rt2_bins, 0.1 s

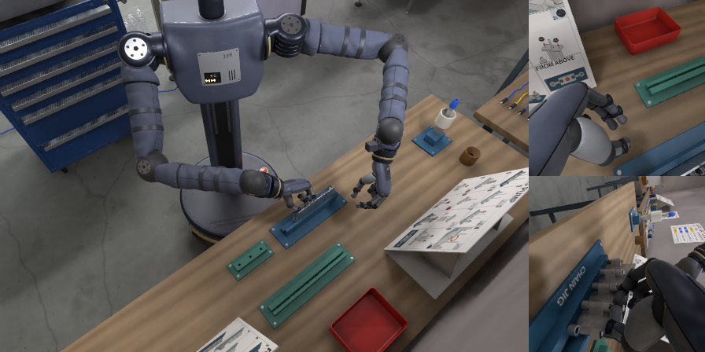R 513 188 75, 50 43 -76, -57 82 9, 0, tips 18 37 106, 19 53 108, 7 44 68, -10 41 61, -21 40 55. L 540 336 113, -2 -56 -83, -91 -33 24, 16, tips 15 -31 124, 24 -63 126, 6 -63 125, -10 -40 66, -21 -39 59. Camera 1023 -75 1051, -55 14 -82, 22 98 1

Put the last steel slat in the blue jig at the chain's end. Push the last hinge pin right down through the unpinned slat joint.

0 128 128 128 128 128 128 254 128 126 128 128 129 128 128 128 128 128 128 128 128 128 128 128 128 128 128 128 128 212 128 128 128 128 128 128 128 128 128 128 128 128 128 128 128
